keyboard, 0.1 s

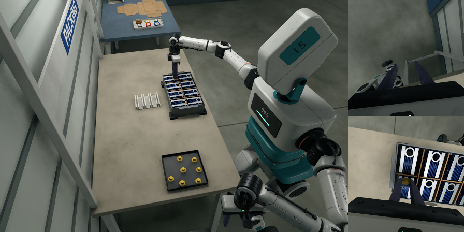R -7 938 1365, 0 100 0, 20 0 -98, 24. L 213 893 352, 0 100 0, -100 0 -3, 60. Base. Camera 1038, -1 70 72, 100 1 0

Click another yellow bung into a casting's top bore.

R> r16 s1
